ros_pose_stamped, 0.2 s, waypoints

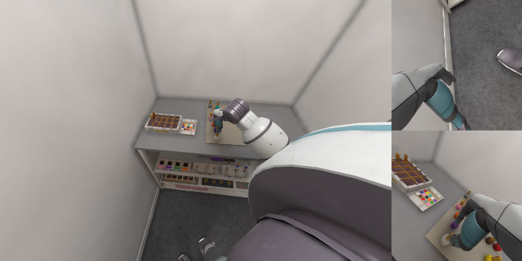R 487 -426 967, 0 0 -100, 92 -40 0, 19, tips 22 31 153, 23 85 155, 8 55 93. L 78 366 272, -48 25 -84, -86 9 51, 119, tips 22 14 152, 30 -130 154, 6 -130 154. Base. Head -32 49. Camera 101 -42 1540, 56 -35 -75, -52 -85 0
right_pose: {position: {x: 0.4868, y: -0.4261, z: 0.9668}, orientation: {x: 0.836, y: 0.549, z: 0.003, w: 0.000}}
right_gripper: {position: 0.0187}
right_thumb: {thumb_x: 0.0215, thumb_y: 0.0308, thumb_z: 0.1529}
right_index: {index_x: 0.0228, index_y: 0.0852, index_z: 0.1550}
right_middle: {middle_x: 0.0083, middle_y: 0.0546, middle_z: 0.0926}
left_pose: {position: {x: 0.0777, y: 0.3656, z: 0.2722}, orientation: {x: 0.622, y: -0.732, z: -0.258, w: 0.106}}
left_gripper: {position: 0.1190}
left_thumb: {thumb_x: 0.0215, thumb_y: 0.0136, thumb_z: 0.1519}
left_index: {index_x: 0.0299, index_y: -0.1297, index_z: 0.1536}
left_middle: {middle_x: 0.0058, middle_y: -0.1302, middle_z: 0.1545}
base: {forward: 0.0000, left: 0.0000, turn_left: 0.000}
head: {pan: -0.550, tilt: 0.848}

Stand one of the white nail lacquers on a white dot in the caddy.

right_pose: {position: {x: 0.4784, y: -0.4340, z: 0.9568}, orientation: {x: 0.838, y: 0.545, z: -0.001, w: 0.000}}
right_gripper: {position: 0.0188}
right_thumb: {thumb_x: 0.0211, thumb_y: 0.0303, thumb_z: 0.1530}
right_index: {index_x: 0.0220, index_y: 0.0859, index_z: 0.1541}
right_middle: {middle_x: 0.0080, middle_y: 0.0547, middle_z: 0.0921}
left_pose: {position: {x: 0.0779, y: 0.3656, z: 0.2720}, orientation: {x: 0.622, y: -0.732, z: -0.259, w: 0.106}}
left_index: {index_x: 0.0299, index_y: -0.1296, index_z: 0.1536}
left_middle: {middle_x: 0.0058, middle_y: -0.1301, middle_z: 0.1545}
base: {forward: -0.0001, left: -0.0001, turn_left: 0.000}
head: {pan: -0.549, tilt: 0.848}
